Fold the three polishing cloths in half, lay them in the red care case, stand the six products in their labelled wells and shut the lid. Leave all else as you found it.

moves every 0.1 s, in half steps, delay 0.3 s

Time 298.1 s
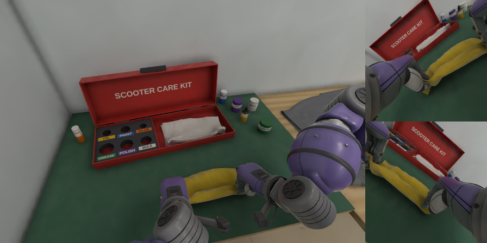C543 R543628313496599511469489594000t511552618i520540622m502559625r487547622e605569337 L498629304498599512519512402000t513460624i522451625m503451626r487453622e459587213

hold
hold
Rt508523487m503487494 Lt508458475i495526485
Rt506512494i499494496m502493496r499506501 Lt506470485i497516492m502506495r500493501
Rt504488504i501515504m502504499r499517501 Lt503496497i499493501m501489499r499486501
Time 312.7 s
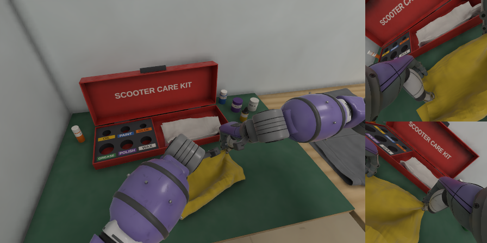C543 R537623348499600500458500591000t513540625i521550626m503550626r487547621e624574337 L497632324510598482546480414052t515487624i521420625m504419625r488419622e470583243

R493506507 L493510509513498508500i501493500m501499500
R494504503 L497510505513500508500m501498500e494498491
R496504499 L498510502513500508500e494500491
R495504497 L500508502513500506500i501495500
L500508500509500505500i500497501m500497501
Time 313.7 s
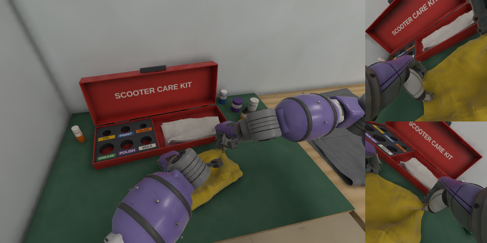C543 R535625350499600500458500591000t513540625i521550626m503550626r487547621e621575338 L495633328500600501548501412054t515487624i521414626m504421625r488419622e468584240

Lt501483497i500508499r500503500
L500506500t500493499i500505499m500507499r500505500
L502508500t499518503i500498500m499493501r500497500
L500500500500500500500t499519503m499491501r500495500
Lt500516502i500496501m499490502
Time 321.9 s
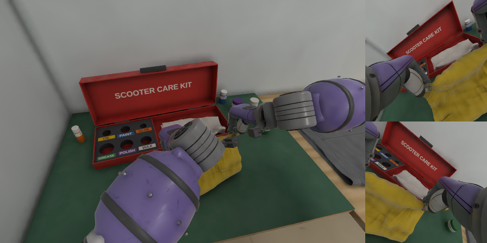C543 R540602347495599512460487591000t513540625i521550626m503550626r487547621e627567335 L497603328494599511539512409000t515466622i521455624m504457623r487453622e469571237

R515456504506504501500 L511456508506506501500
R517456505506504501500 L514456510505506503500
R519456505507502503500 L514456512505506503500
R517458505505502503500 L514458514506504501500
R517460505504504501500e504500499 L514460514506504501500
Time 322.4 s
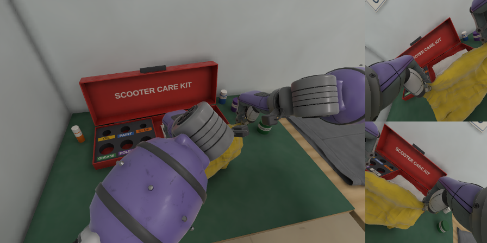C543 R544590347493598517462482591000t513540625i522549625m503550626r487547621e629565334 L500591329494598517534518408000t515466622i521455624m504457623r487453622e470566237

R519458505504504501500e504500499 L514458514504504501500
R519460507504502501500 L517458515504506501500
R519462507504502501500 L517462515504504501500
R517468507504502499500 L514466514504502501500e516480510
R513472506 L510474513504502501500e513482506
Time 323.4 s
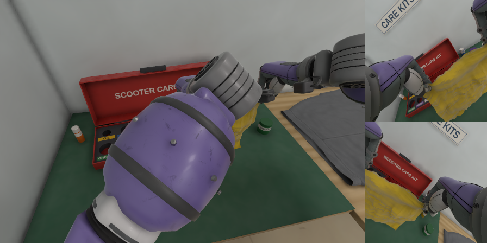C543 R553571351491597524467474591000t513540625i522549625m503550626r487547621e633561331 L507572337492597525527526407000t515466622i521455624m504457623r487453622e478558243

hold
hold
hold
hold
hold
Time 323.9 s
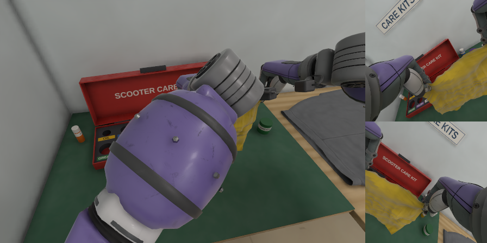C543 R553570351491597524467474591000t513540625i522549625m503550626r487547621e633561331 L507571337492597525527526407000t515466622i521455624m504457623r487453622e478557243

hold
hold
hold
hold
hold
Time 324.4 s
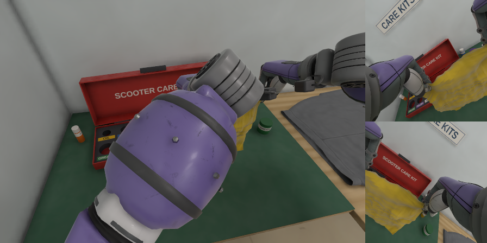C543 R553570351491597524467474591000t513540625i522549625m503550626r487547621e633561331 L507571337493597525527526407000t515466622i521455624m504457623r487453622e478557243

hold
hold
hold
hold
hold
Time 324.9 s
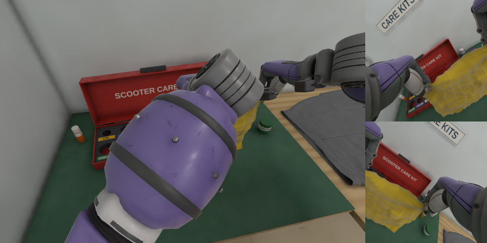C543 R553570351491597524467474591000t513540625i522549625m503550626r487547621e633561331 L507571337493597525527526407000t515466622i521455624m504457623r487453622e478557243

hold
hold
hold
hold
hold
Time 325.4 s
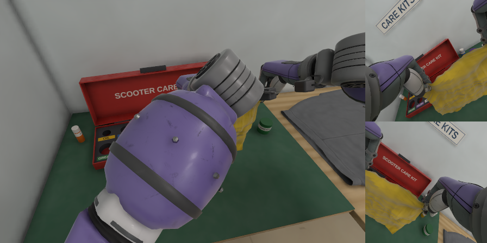C543 R553570351491597524467474591000t513540625i522549625m503550626r487547621e633561331 L507571337493597525527526407000t515466622i521455624m504457623r487453622e478557243

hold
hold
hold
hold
B501500500
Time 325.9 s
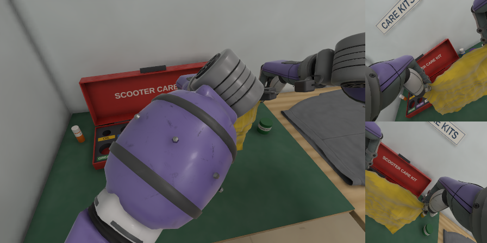C543 R553570351491597524467474591000t513540625i522549625m503550626r487547621e633561331 L507571337493597525527526407000t515466622i521455624m504457623r487453622e478557243

B508500500
B522499500
B537499499
B550499499
B558499499
B560498499
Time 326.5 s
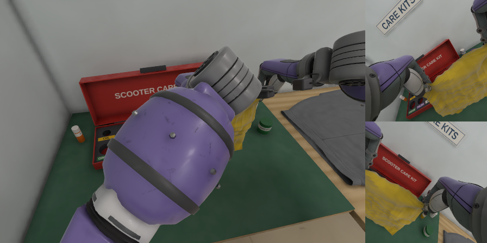C543 R551570353491596525467473591000t513540625i522549625m503550626r487547621e631561334 L506571339492596525527526407000t515466622i521455624m504457623r488453622e476557246

B556498499
B549498499
B537499500
B522500500
hold
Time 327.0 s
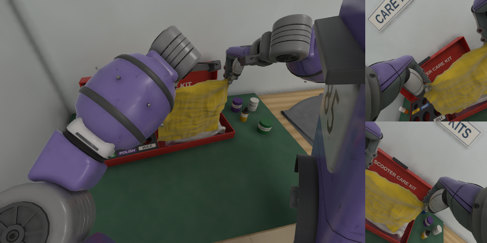C543 R534571377491597524468474591000t513540625i522549625m503550626r487547621e614561357 L489571363493597525527526407000t515466622i521455624m504457623r487453622e459557269

hold
hold
hold
hold
hold
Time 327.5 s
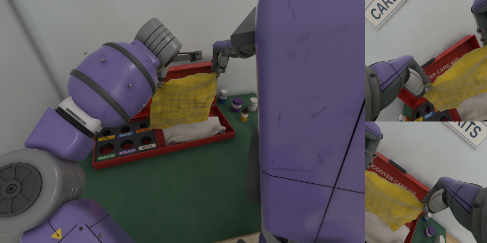C543 R528570385491597524468474591000t513540625i522549625m503550626r487547621e608561366 L483571371493597525526526407000t515466622i521455624m504457623r487453622e453557278

hold
hold
hold
hold
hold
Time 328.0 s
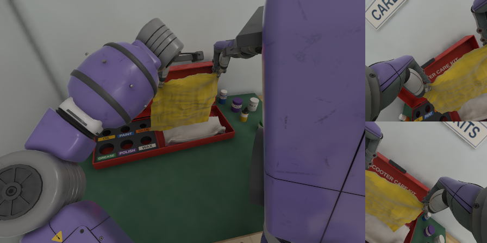C543 R528570385491597525468474591000t513540625i522549625m503550626r487547621e608561365 L483571371493597525526526407000t515466622i521455624m504457623r487453622e453557278

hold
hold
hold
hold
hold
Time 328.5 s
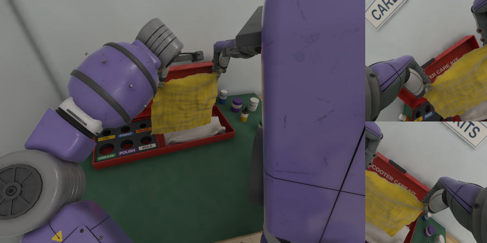C543 R528570385491597525468474591000t513540625i522549625m503550626r487547621e608561365 L483571371493597525526526407000t515466622i521455624m504457623r487453622e453557278

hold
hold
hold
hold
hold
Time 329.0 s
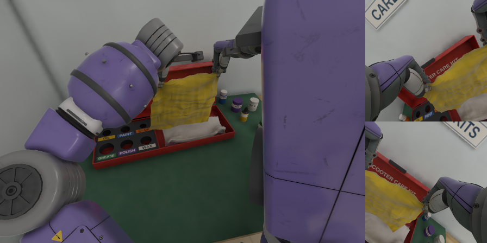C543 R528570385491597525468474591000t513540625i522549625m503550626r487547621e608561365 L483571371493597525526526407000t515466622i521455624m504457623r487453622e453557278

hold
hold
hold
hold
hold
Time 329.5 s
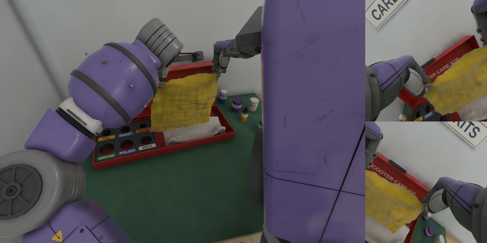C543 R528570385491597525468474591000t513540625i522549625m503550626r487547621e608561365 L483571371493597525526526407000t515466622i521455624m504457623r487453622e453557278

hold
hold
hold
R503500506 L503500506
R506498511 L506500511
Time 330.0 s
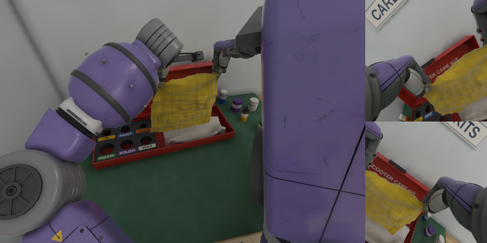C543 R528570385491597525468474591000t513540625i522549625m503550626r487547621e608561365 L483571371493597525526526407000t515466622i521455624m504457623r487453622e453557278

R511498518502500502500 L509500519502500502500
R512498522 L510500523504500501500
R512498524502500502500 L512500522
R512498524504500499500 L510498523504500499500
R512498526504500499500e507520505 L510498525504500501500
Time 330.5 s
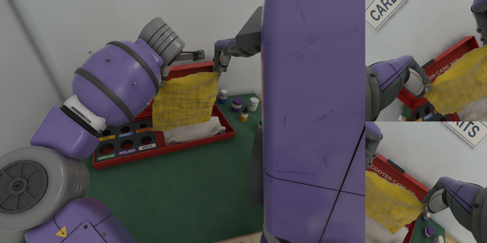C543 R529570387491596525468473591000t513540625i522549625m503550626r487547621e610562365 L484571374492596525526526407000t515466622i521455624m504457623r487453622e454557279

R510500527502500502500 L508500527
R508500527502500502500 L508500527502500502500
R508498525504500501500 L506500525504502501500
R508500525504500501500 L506500523
R507500527 L504500526504500501500
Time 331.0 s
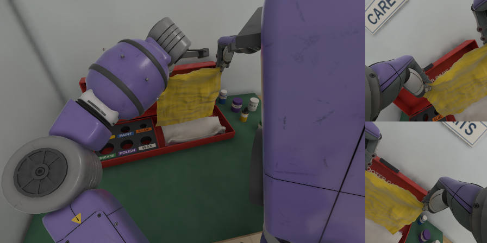C543 R532570394490596527468471590000t513540625i522549625m503550626r487547621e612566366 L486571380492596528526529408000t515466622i521455624m504457623r487453622e458558284

R507500527502500502500 L507500527504500501500
R507502527504500501500 L505500528504500501500
R505502528504500501500 L502502526504500501500
R503502528504500501500 L500504526504500501500
R500504526504500501500 L500506526504500501500
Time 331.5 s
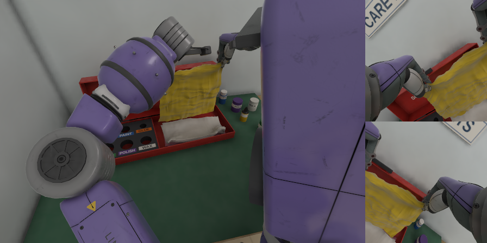C543 R534569401489595530468468589000t513540625i522549625m503550626r487547621e614568366 L488571387491595531525532409000t515466622i521455624m504457623r487453622e461558288

R500506526504500501500 L500506526504500501500
R500508526504500501500 L500506526e514500512
R502510524 L500508526504500501500
R501512520502500502500 L499512520
R501518516502500502500 L500520514
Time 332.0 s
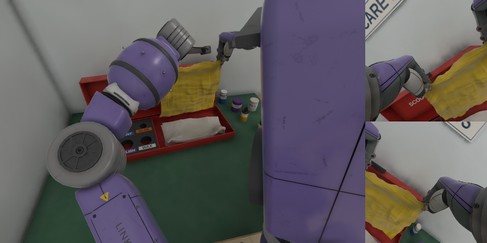C543 R535570408488594533468465588000t513540625i522549625m503550626r487547621e615570366 L489572394490594534525535410000t515466622i521455624m504457623r487453622e465560292

R499522508 L499524508
R500526502500500500500 L500526502
R499528496498500498500 L500526498498500500500
R501528494 L501526494498500498500
R504524489496500499500 L502524489498500498500
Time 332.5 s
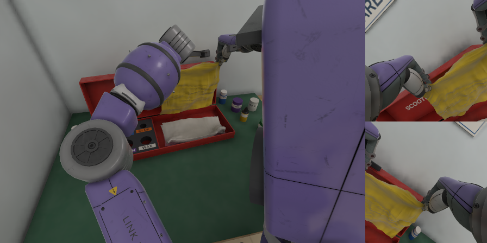C543 R535574413487593535469463587000t513540625i522549625m503550626r487547621e616572366 L489575399490593536525537411000t515466622i521455624m504457623r487453622e467562295

R506520485 L505520483496500499500
R507516481496500499500 L505516479
R506514477 L506514477496500499500
R506512477496500499500 L506512477
R508510476 L506510477496500499500e490492487
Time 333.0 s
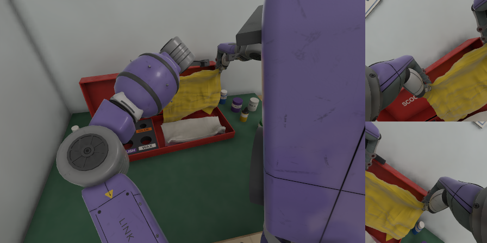C543 R535581411488594533468465588000t513540625i522549625m503550626r487547621e618574366 L489582397490594534525535410000t515466622i521455624m504457623r487453622e464565294

R508510476498500498500 L506510477
R508508476498500498500 L508510476
R508508476496500499500 L508510474498500498500
R508508476 L506508475496500499500
R508510474498500498500 L506508477
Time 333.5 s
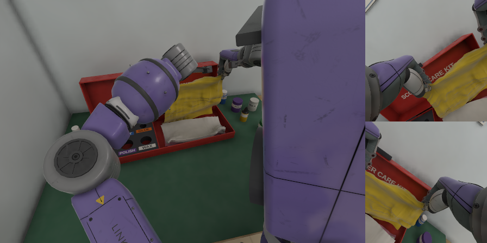C543 R537584405489595530468468589000t513540625i522549625m503550626r487547621e621575365 L491586391491595531526532409000t515466622i521455624m504457623r487453622e461564291

R508510476498500498500 L508510476496500499500
R506512477496500499500 L506512477496500499500
R506512477496500499500 L506512477496500499500
R506514477496500499500 L506514477496500499500
R507514479496500499500 L507516479496500499500
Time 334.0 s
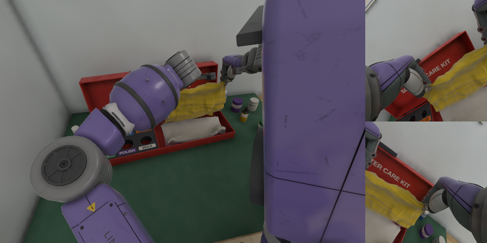C543 R539587398490595528468470590000t513540625i522549625m503550626r487547621e623576364 L493588384492596529526530408000t515466622i521455624m504457623r487453622e458565288

R507514481496500499500 L507514481496500501500
R507514483495500497500 L505514483496500501500
R504510487 L504510485496500499500
R502508489498500498500 L500508490
L501504496
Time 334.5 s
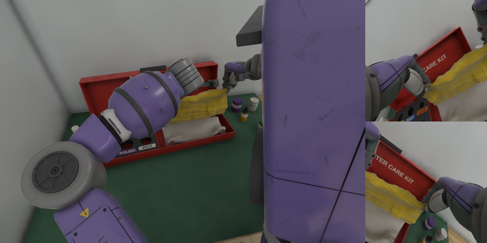C543 R541590392491597525468474591000t513540625i522549625m503550626r487547621e624577363 L495592378493596525526526407000t515466622i521455624m504457623r487453622e456566286

hold
hold
hold
hold
hold
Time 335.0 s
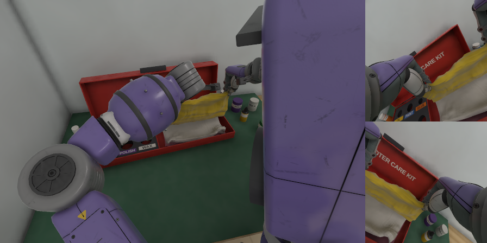C543 R542592390492597523467476591000t513540625i522549625m503550626r487547621e625577363 L496593376493597524527524407000t515466622i521455624m504457623r487453622e455566286

hold
R502500498
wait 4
R497498496 L499502496
R496498490 L499504492498502500500
R495496483498500500500 L496504487
R497496480 L497504484
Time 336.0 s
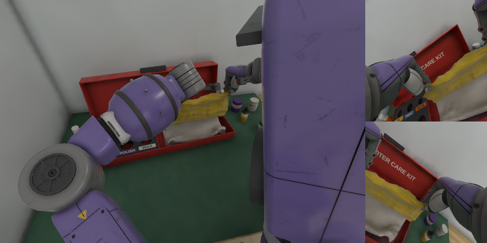C543 R542592390492597523467476591000t513540625i522549625m503550626r487547621e625577363 L496593376493597524527524407000t515466622i521455624m504457623r487453622e455566286

R496494478 L499506482498500500500e494492489
R496496478498498498500 L499506484
R498496478 L499506484498500498500
R498498478 L499506484498500498500
R498498476498500500500 L499506484
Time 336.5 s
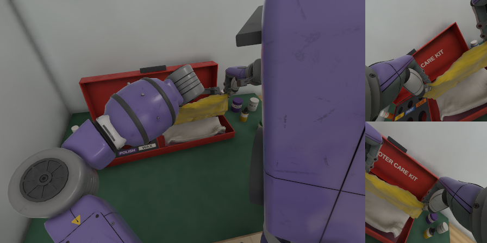C543 R541591385492597522467477592000t513540625i522549625m503550626r487547621e623576364 L495595372493597522526523406000t515466622i521455624m504457623r487453622e453566284

R500498478e496490499 L499506484498500500500
R501498480e496490499 L500506486
R501500482498500498500e500488498 L500504488
R502500486e500494500 L501502492
R502500489 L501504494498500498500
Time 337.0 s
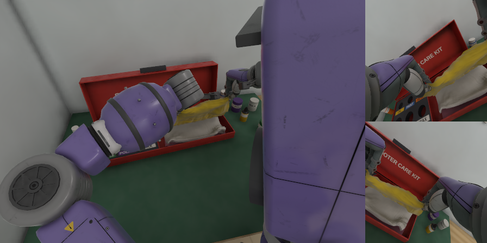C543 R541590379492598520467478592000t513541625i522549625m503550626r487547621e622574364 L495597368494598521526521406000t515466622i521455624m504457623r487453622e451566281

R501500494 L499502496
hold
hold
hold
hold
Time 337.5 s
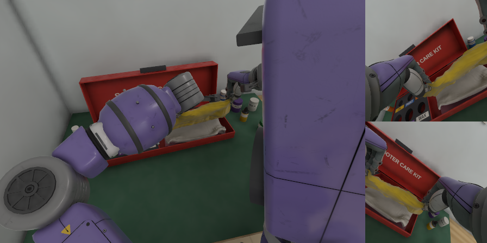C543 R541590376493598519467479592000t513541625i522549625m503550626r487547621e622573364 L495597366494598520526520406000t515466622i521455624m504457623r487453622e450566280

R500506500 L502506498
R502512498 L503510495
R502518498498502500500 L503516491
R502522498498502498500 L503520491498500500500
R500526500 L503524493
R500526500498500498500 L501524496498500498500
R500526500 L499524496
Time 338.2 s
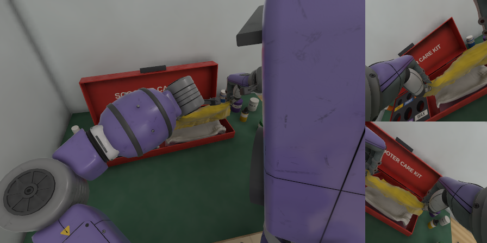C543 R541593375493598519467480592000t513541625i522549625m503550626r487547621e622574364 L495600365494598519526520406000t515466622i521455624m504457623r487453622e450567280

R500524500498500500500 L500524498498500500500
R499524504498500500500 L498522500498500500500
R497524507 L499520504
R496520511 L497518509
R495516517 L496514511
